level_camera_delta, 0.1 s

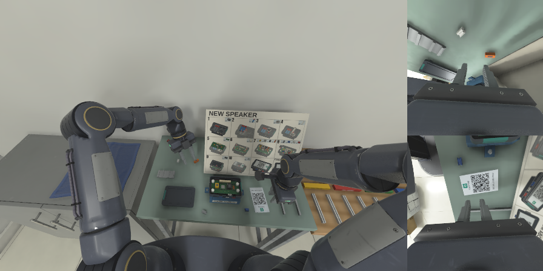R 265 623 255, 0 100 0, 3 0 100, 21. L -68 637 438, 28 89 -35, 81 -2 58, 37. Base. Camera 695, 0 74 68, 100 0 0

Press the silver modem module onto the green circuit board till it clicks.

R500500500 L512508526495495500500 B500500500
